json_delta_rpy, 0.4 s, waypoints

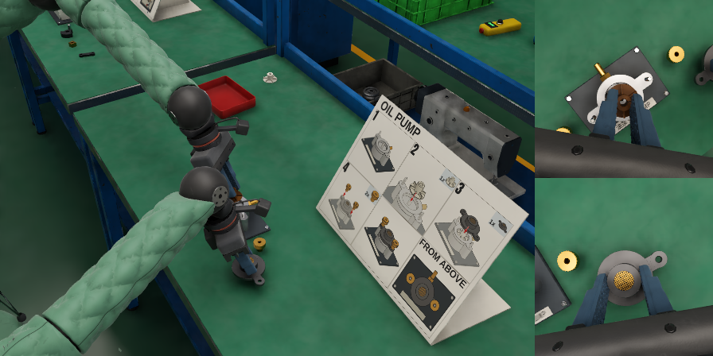R 796 -537 48, 34 -6 -94, -16 -99 0, 37. L 822 -362 90, 30 -25 -92, -63 -78 0, 16. Camera 535 -1366 966, 27 73 -63, 93 -35 -1

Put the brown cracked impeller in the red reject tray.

{"right": {"position": {"x": 0.1, "y": 0.0, "z": 0.1}, "grip": 0.25}, "left": {"position": {"x": 38.1, "y": 137.5, "z": 13.5}, "rotation": {"roll": 0.5, "pitch": 0.3, "yaw": 9.0}, "grip": 0.00}}
